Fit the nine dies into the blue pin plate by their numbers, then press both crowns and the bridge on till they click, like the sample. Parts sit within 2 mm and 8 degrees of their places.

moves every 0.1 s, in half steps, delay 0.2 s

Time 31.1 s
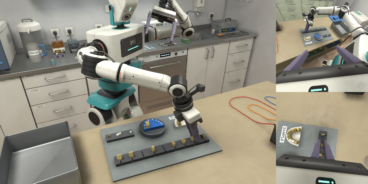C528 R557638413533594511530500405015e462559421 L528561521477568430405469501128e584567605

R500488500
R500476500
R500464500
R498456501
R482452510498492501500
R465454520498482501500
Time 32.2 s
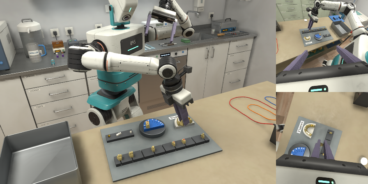C528 R544622420530594516550499413015e451552420 L528561521477568430405469501128e584567605

R431496539501466502500
R431498539503466500500
R432502540503466500500e452510499
R433506539503468500500e454506502
R438508535503470500500e457512503
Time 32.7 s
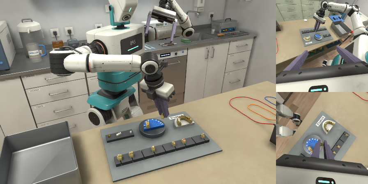C528 R525620431522594525575499434015e436554418 L528561521477568430405469501128e584567605

R451512529503476500500
R465518520503482500500
R481524511
R494526502
R500520500
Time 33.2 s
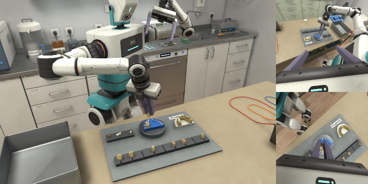C528 R511624439517594531588500453015e425557419 L528561521477568430405469501128e584567605

R500512500
hold
hold
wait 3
R502502499500498500500
R500506497
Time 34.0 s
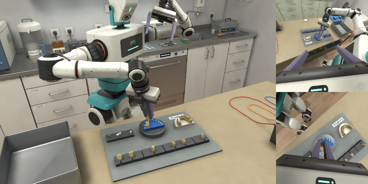C528 R511627439517594531588500453015e425559419 L528561521477568430405469501128e584567605

R500508497
R499506498
R499504498
R499504498
R499506498
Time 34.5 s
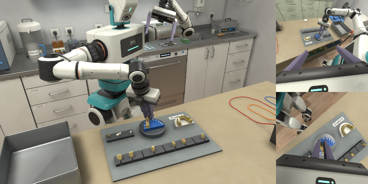C528 R511629439516594531588500453015e425559418 L528561521477568430405469501128e584567605

R500508500
R500510500
R500512500
R499512498
R499510498
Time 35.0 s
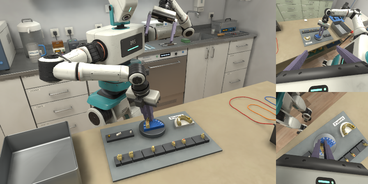C528 R511631438516594531588500453015e425560418 L528561521477568430405469501128e584567605

R500508500
hold
hold
R500502497500500500514
R500500497500500500504
hold
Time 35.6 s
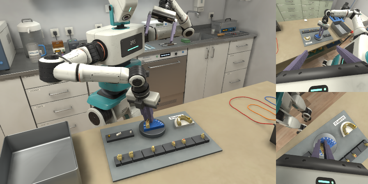C528 R511632438516594531588500453015e425560418 L528561521477568430405469501128e584567605

hold
hold
hold
hold
R501488502
R498474501
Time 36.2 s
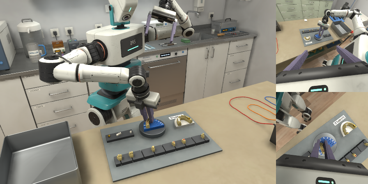C528 R511632438516594531588500453019e425560418 L528561521477568430405469501128e584567605

R498466501
R503464497500502500509
R512470487498510501500
R523478472498520501500
R531486460498526501500e518484500
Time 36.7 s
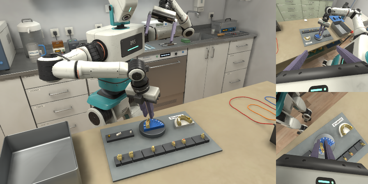C528 R511625438517594531588500453019e424559419 L528561521477568430405469501128e584567605

R537492454498532501500e521480500
R540496452498534501500e523488499
R541500449498534501500
R541502449497534500500
R541504449497536500500
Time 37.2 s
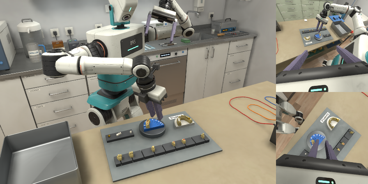C528 R520622427522594525573501432028e430555418 L528561521477568430405469501128e584567605

R539506450499536498500
R539510450500534497500
R536512453500530497500
R533516461500526497500
R525520471500522497500
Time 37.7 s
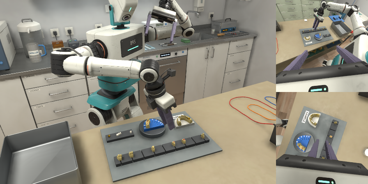C528 R531623413529594516546500411028e438555418 L528561521477568430405469501128e584567605

R514524480499514498500
R506524489499508498500e506498500
R503520497e503498500
R501510502
hold
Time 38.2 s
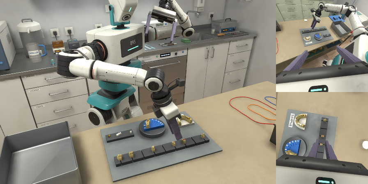C528 R536629406533594511530500405028e442556418 L528561521477568430405469501128e584567605

hold
hold
hold
R500516500
R500532500500500500494
R500534500
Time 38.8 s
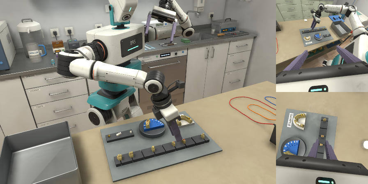C528 R537631406533594510530500405028e442556418 L528561521477568430405469501128e584567605

R500526500
R498516501
hold
R499502498
hold
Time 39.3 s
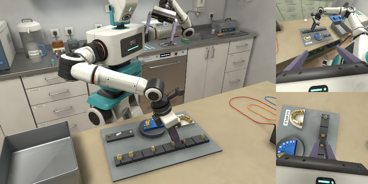C528 R536638406533594510530500405022e443559417 L528561521477568430405469501128e584567605

R500500500500500500492
hold
hold
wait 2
R500500500500500500494
hold
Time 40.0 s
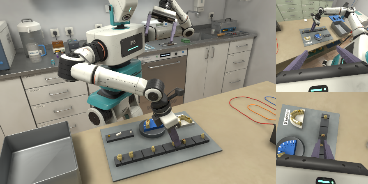C528 R536638406533594510530500405015e443559417 L528561521477568430405469501128e584567605

R500500500500500500494
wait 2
R500488500
R500476500
R500464500
R500458503500498500500
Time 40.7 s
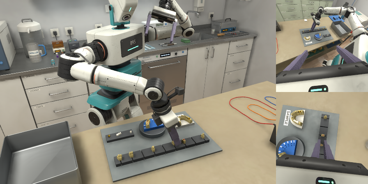C528 R536636406533594510530500405014e443558417 L528561521477568430405469501128e584567605

R490452516500496500500
R478450535501494502500
R463458556501490502500
R454470572501484502500
R449482579500482500500e449500505
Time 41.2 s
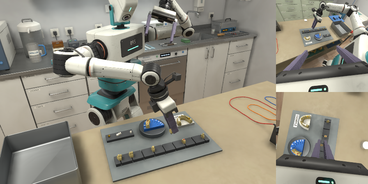C528 R533624412533594511534500406014e438555418 L528561521477568430405469501128e584567605

R447492580501484502500e450500506
R451500577503484500500e456504507
R454506572503486500500e463510506
R463514558503488500500e471516504
R474520541501492502500
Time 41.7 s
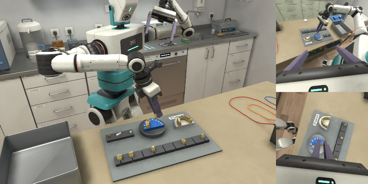C528 R519620433531594516547499412014e424555419 L528561521477568430405469501128e584567605

R487526522501496502500
R495526507
R498520501
R500514500
hold
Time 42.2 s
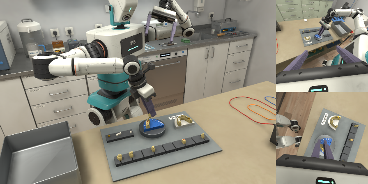C528 R514626440530594518552500414014e420558420 L528561521477568430405469501128e584567605

hold
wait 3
R500502500
R499504498
R499506498
R502506499
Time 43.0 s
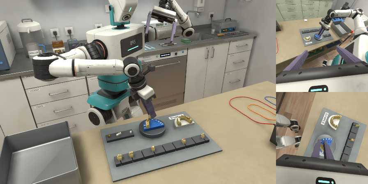C528 R514628440530594518551500414014e420559420 L528561521477568430405469501128e584567605

R499506498
hold
R499506498
R500508500
R500510500
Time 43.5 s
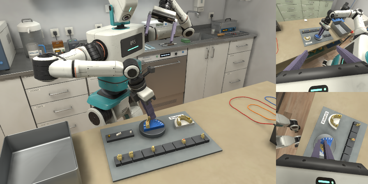C528 R514629440530594518551500414014e420559420 L528561521477568430405469501128e584567605

R500512500
R500512500
R500510500
R500506500
R500504500
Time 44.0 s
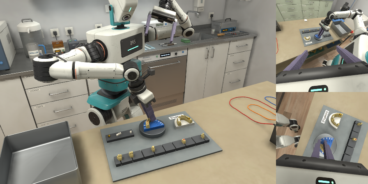C528 R514632440530594518551500414014e420560419 L528561521477568430405469501128e584567605

hold
hold
R500502500500498500514
R500500500500498500505
R500500500500500500500
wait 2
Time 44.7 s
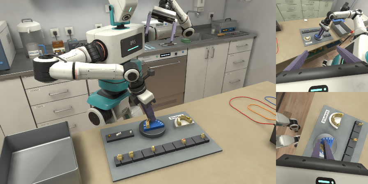C528 R514632440530594518552500415017e420560419 L528561521477568430405469501128e584567605

hold
hold
hold
R500488500
R500476500
R500466500
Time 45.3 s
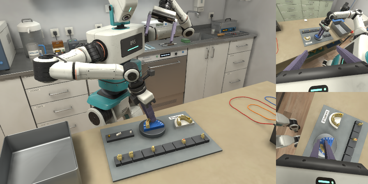C528 R514632440530594518552500415019e420560419 L528561521477568430405469501128e584567605

R499464496500500500509
R486470478500504500500
R473478457500506500500
R462486438500508500500
R457492426500510500500
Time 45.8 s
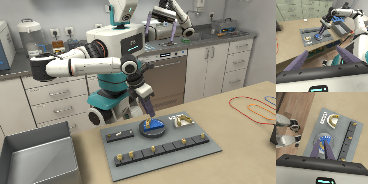C528 R512623436530594517550500414019e417560420 L528561521477568430405469501128e584567605

R453496422500510500500
R452500420500510503500
R453502419500512503500
R453504419498512501500
R452508420498510501500
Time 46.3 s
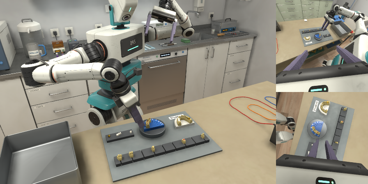C528 R499622415532594515542500409028e406566424 L528561521477568430405469501128e584567605

R453510422500510500500
R457514429500510500500
R463518439498508501500
R474520454497506500500
R482524470497504500500
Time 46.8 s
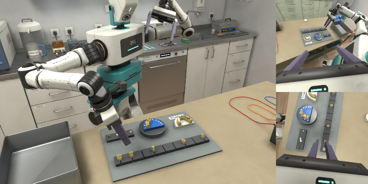C528 R487625394533594513533501406028e401569426 L528561521477568430405469501128e584567605

R491524487
R497520497500502500500
hold
R500502500
hold
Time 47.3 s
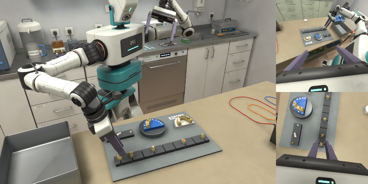C528 R483630389534594511530500405028e401570427 L528561521477568430405469501128e584567605

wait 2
R501518502
R501534502500500500493
R500534500
R500524500
R500514500
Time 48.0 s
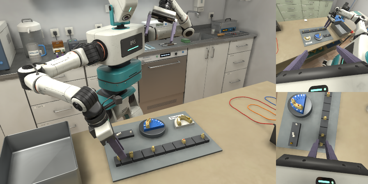C528 R484635389534594511531500405028e400570427 L528561521477568430405469501128e584567605

R500508500
hold
hold
R500500500498500501492
hold
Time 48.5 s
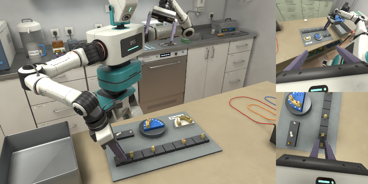C528 R484638389534594511530500405021e401571427 L528561521477568430405469501128e584567605

hold
hold
hold
R500498500500500500494
hold
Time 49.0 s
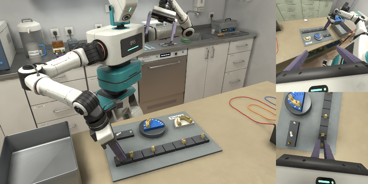C528 R484638389533594510530500405015e401571427 L528561521477568430405469501128e584567605

R500500500500500500494
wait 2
R500488500
R500476500
R500466500
R503458503
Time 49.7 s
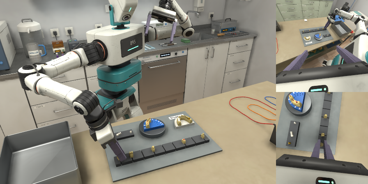C528 R484637389533594510530500405015e401571427 L528561521477568430405469501128e584567605

R513454518501504502500
R526454536501508502500
R537464555500512500500
R546474569500516500500
R550482573500518500500
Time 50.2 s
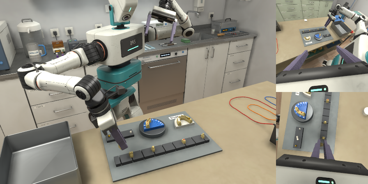C528 R486625393533594509527500404015e401570426 L528561521477568430405469501128e584567605

R551488575502518499500
R553492576502516499500
R553494576503516500500
R553498576502518499500e538476486
R553502576502518499500
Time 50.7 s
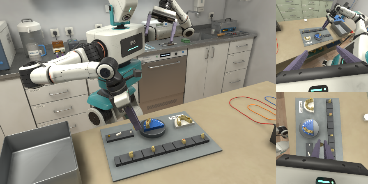C528 R500621413534594503511499401015e404568425 L528561521477568430405469501128e584567605

R549504572502516499500
R544508565502516499500
R536512554502514499500
R526516539502508499500
R514522519502504499500
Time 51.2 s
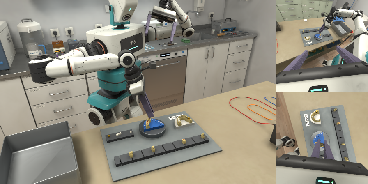C528 R514621433534594498495500400015e417561420 L528561521477568430405469501128e584567605

R504524505
R498520501
R497512500
R499506498
hold
